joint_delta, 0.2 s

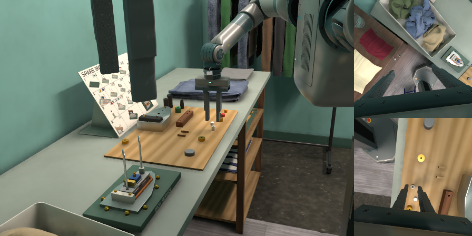R joints 83 85 -117 131 -114 66 -24, 348 -448 64, 0 0 -100, 96 -26 0, 32. L joints 133 75 -104 110 -69 112 -112, 443 479 471, 0 0 -100, 50 -86 0, 128. Torso joints 781. Base. Camera 338 870 565, 11 -93 -35, -99 -10 -4

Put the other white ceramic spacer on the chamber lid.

R498504500498498499496500 B500500500
